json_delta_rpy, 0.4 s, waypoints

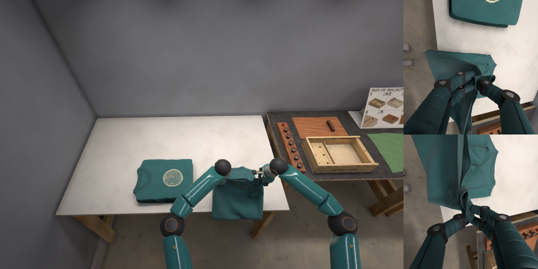R 666 -104 230, 29 2 -96, 96 1 29, 0, tips 0 -7 145, 12 6 147, -12 4 147. L 661 124 223, 27 0 -96, 96 1 27, 0, tips 0 13 144, 12 0 146, -12 0 146. Base. Camera 137 210 1201, 65 0 -76, 0 -100 -1

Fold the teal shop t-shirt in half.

{"right": {"position": {"x": 39.2, "y": 0.7, "z": -33.0}, "rotation": {"roll": 0.2, "pitch": -4.5, "yaw": -0.2}, "thumb": {"thumb_x": 0.0, "thumb_y": 32.4, "thumb_z": -22.6}, "index": {"index_x": 0.0, "index_y": -27.4, "index_z": -15.9}, "middle": {"middle_x": 0.0, "middle_y": -26.5, "middle_z": -16.6}}, "left": {"position": {"x": 38.2, "y": 0.0, "z": -33.0}, "rotation": {"roll": 0.0, "pitch": -4.7, "yaw": 0.0}, "thumb": {"thumb_x": 0.0, "thumb_y": -30.2, "thumb_z": -18.5}, "index": {"index_x": 0.0, "index_y": 24.7, "index_z": -15.8}, "middle": {"middle_x": 0.0, "middle_y": 23.8, "middle_z": -15.8}}, "base": {"forward": 0.3, "left": 0.1, "turn_left": 0.0}}
